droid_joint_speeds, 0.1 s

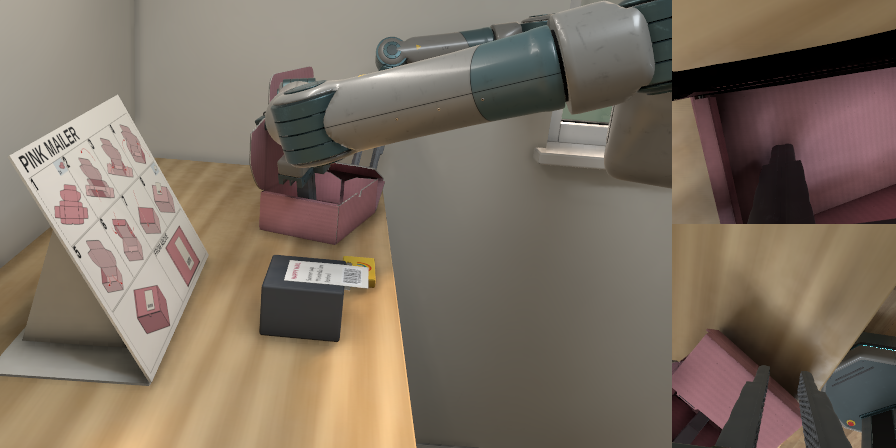R joints 78 53 -90 80 -68 69 -110, 652 -316 77, -3 47 -88, -78 -57 -28, 30. L joints 69 15 -83 80 77 -72 66, 650 -52 15, 2 -30 -95, 6 -95 30, 0. Torso joints 798. Base. Camera 37 1199 475, 38 -87 -31, -90 -43 8

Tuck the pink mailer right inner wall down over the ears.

[0.05, 0.05, -0.12, 0.08, -0.01, -0.06, 1.25, 0.77, 0.00, 0.00, 0.00, 0.00, 0.00, 0.00, 0.00, 1.00, 0.000, 0.000, 0.000, 0.00]
